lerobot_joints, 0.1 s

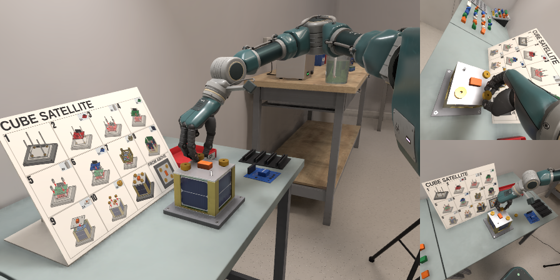R joints 109 59 -119 111 98 -38 -7, 513 -137 125, 1 0 -100, 59 81 0, 19, tips 16 30 124, 25 65 126, 6 63 126, -10 42 56, -22 41 51. Torso joints 630. Base. Camera 269 620 420, 26 -91 -31, -96 -27 -1
{"j1.pos": 108.8, "j2.pos": 59.1, "j3.pos": -118.9, "j4.pos": 111.4, "j5.pos": 98.4, "j6.pos": -38.0, "j7.pos": -7.3, "grip.pos": 20, "thumb_x.pos": 16.1, "thumb_y.pos": 30.1, "thumb_z.pos": 124.0, "index_x.pos": 25.4, "index_y.pos": 65.3, "index_z.pos": 126.1, "middle_x.pos": 5.9, "middle_y.pos": 63.5, "middle_z.pos": 125.6, "ring_x.pos": -9.8, "ring_y.pos": 42.3, "ring_z.pos": 56.3, "little_x.pos": -21.9, "little_y.pos": 41.3, "little_z.pos": 51.4, "t1.pos": 630.3, "forward.pos": 0.0, "left.pos": 0.0, "turn_left.pos": 0.0}

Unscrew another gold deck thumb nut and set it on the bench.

{"j1.pos": 109.2, "j2.pos": 59.8, "j3.pos": -118.7, "j4.pos": 117.5, "j5.pos": 75.6, "j6.pos": -40.6, "j7.pos": 28.5, "grip.pos": 24, "thumb_x.pos": 16.0, "thumb_y.pos": 28.0, "thumb_z.pos": 124.0, "index_x.pos": 24.4, "index_y.pos": 65.8, "index_z.pos": 126.1, "middle_x.pos": 5.9, "middle_y.pos": 64.7, "middle_z.pos": 125.5, "ring_x.pos": -10.0, "ring_y.pos": 42.0, "ring_z.pos": 56.2, "little_x.pos": -21.2, "little_y.pos": 40.5, "little_z.pos": 52.2, "t1.pos": 629.5, "forward.pos": 0.2, "left.pos": -0.1, "turn_left.pos": 0.0}
